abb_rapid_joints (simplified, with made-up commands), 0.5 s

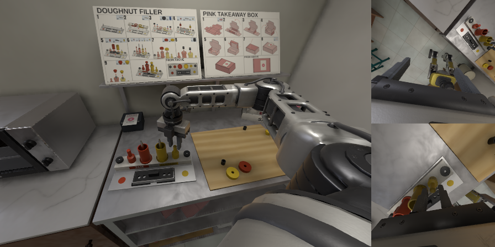R joints 85 56 -89 109 -94 88 -66, 420 -237 120, 0 0 -100, -87 -49 0, 27. L joints 160 39 -119 94 -38 107 -131, 330 200 468, 0 0 -100, 0 -100 0, 110. Torso joints 441. Base. Head -38 36. Camera 110 -53 489, 64 -49 -59, -61 -79 0
T_ROB_R: MoveAbsJ [85.3,55.7,-89.1,109.3,-93.5,88.2,-65.7], v10, fine, tool0;
T_ROB_R: g_MoveTo 26.9;
T_ROB_L: MoveAbsJ [159.9,39.0,-119.5,94.2,-38.0,106.9,-131.1], v10, fine, tool0;
T_ROB_L: g_MoveTo 110.0;
Set_torso [440.6];
Set_base [0.0,0.0,0.0];
Set_head [-37.5,36.0];

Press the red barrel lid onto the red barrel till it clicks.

T_ROB_R: MoveAbsJ [86.0,72.0,-86.9,120.9,-91.5,90.1,-70.3], v200, fine, tool0;
T_ROB_R: g_MoveTo 33.9;
